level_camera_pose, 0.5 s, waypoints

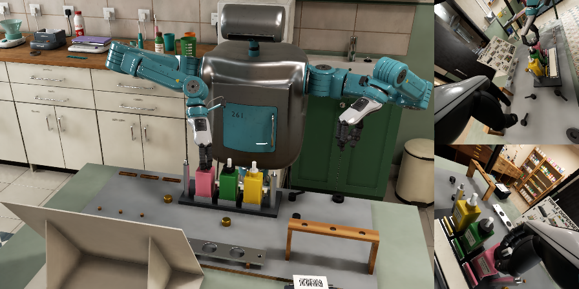R -40 679 1182, 0 100 3, 10 3 -99, 28, tips 15 25 124, 25 68 126, 6 68 125. L 358 579 1103, 0 100 0, 86 0 52, 11, tips 15 -28 124, 15 -65 126, 6 -43 74. Base. Camera 834, 0 46 89, 100 0 0
R490670545500600503510503401028t500500500i500500500m500500500 L590645526500600500586500552011t500500500i500500500m500500500 B500500500

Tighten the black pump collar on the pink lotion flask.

R490670545502600502415503448013t503517496i499491498m500491497 L590645526500600500586500552010
